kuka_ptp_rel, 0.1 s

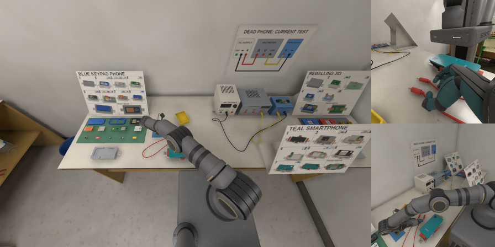R joints -42 85 8 40 148 -110 40, 418 200 25, 36 -66 -66, -88 -48 0, 15, tips 14 20 90, 14 59 92, 6 37 62. Torso joints 576. Base. Camera 12 160 737, 57 0 -82, 0 -100 0

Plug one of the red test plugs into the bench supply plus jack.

PTP_REL {A1 0.55, A2 0.33, A3 -0.23, A4 -0.59, A5 -0.41, A6 0.05, A7 -0.75}
GRIP(15.0)
